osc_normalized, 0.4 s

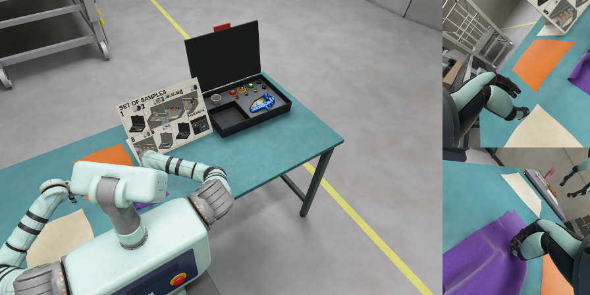R 450 -82 17, 0 0 -100, 4 100 0, 0, tips 13 37 103, 17 47 105, 4 44 104. L 479 143 147, 0 0 -100, -99 15 0, 32, tips 12 -18 104, 18 -62 105, 3 -62 105. Base. Camera -386 -8 1180, 57 -35 -75, -52 -85 0

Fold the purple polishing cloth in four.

[0.002, 0.000, -0.005, 0.000, 0.000, 0.000, 0.86, -0.010, -0.132, 0.044, 0.004, 0.095, 0.032, -0.001, 0.052, 0.015, 0.000, 0.000, 0.000, 0.000, 0.000, 0.000, 0.22, 0.000, 0.000, 0.000, 0.000, 0.000, 0.000, 0.000, 0.000, 0.000, 0.000, 0.000, 0.000]
